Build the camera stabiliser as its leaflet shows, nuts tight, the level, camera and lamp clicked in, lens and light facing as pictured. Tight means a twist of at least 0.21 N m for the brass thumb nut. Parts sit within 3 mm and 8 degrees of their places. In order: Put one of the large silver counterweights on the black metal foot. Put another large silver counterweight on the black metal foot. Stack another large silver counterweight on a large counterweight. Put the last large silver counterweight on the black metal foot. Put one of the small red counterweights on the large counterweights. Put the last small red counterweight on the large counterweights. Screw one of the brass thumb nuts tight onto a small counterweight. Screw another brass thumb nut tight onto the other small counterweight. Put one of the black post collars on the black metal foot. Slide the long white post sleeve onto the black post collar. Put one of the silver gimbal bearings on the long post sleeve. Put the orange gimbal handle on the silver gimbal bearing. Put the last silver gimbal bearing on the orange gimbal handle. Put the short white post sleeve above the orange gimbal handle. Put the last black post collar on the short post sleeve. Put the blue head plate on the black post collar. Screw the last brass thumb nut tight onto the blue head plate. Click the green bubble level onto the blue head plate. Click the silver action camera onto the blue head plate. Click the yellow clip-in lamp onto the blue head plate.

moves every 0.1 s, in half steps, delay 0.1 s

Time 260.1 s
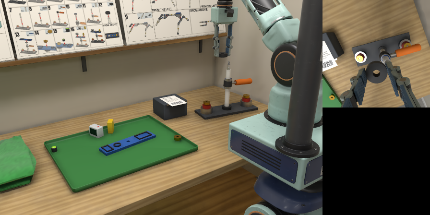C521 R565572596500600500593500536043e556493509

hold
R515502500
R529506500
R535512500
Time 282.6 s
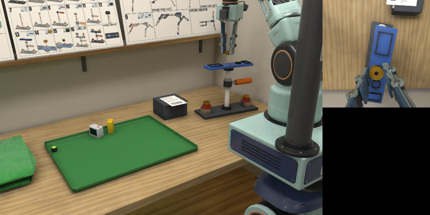C521 R570570593500600500428500569028e570485506

hold
hold
hold
R510508509
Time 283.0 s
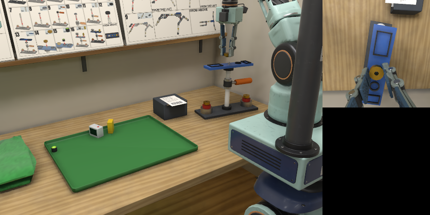C521 R570572593500600500428500569028e569485506

R518516516
R514520515
R507520506
R502520501
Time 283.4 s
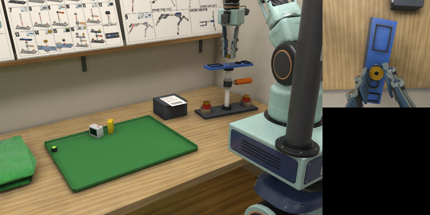C521 R572575596500600500428500569028e571488509

R500520500
R500518500
R500514500
R500508500
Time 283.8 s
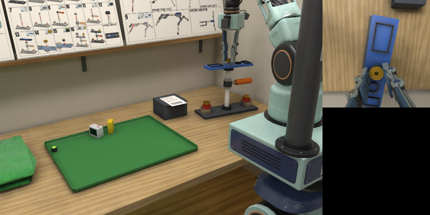C521 R572579596500600500428500569028e570488510

hold
hold
R500502500499546502500
R500502500499592502500
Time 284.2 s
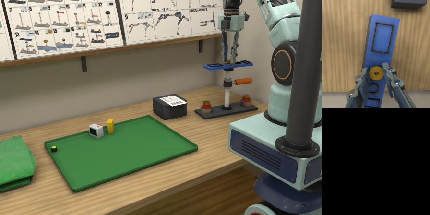C521 R572580596500600500431500572028e570489510

R499500502498610499500
R500500500498612499500
R500500500500612500500e468510501
R500500500500610500500
